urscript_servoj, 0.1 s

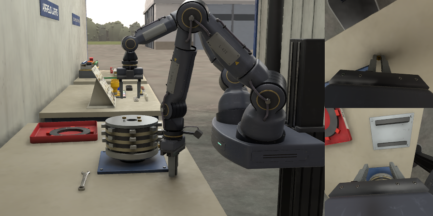R joints 8 26 4 90 -24 64 -85, 490 -298 1041, 0 0 -100, -100 0 0, 62. L joints -20 50 -10 123 -46 17 29, 353 115 833, 0 0 -100, 50 87 0, 12. Torso joints 571. Base. Camera 516 1374 1289, -10 -98 -18, -100 10 0
servoj([0.1484, 0.4554, 0.0712, 1.5659, -0.4200, 1.1234, -1.4769]) # right
rq_move(111) # right
servoj([-0.3539, 0.8753, -0.1743, 2.1492, -0.8015, 0.2908, 0.5057]) # left
rq_move(226) # left
set_torso([0.571])
set_base([0.000, 0.000, 0.0000])

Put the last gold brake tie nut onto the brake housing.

servoj([0.1482, 0.4545, 0.0713, 1.5668, -0.4201, 1.1232, -1.4766]) # right
servoj([-0.3463, 0.8385, -0.1517, 2.1563, -0.7834, 0.3265, 0.4956]) # left
rq_move(236) # left
set_base([0.000, 0.000, 0.0001])
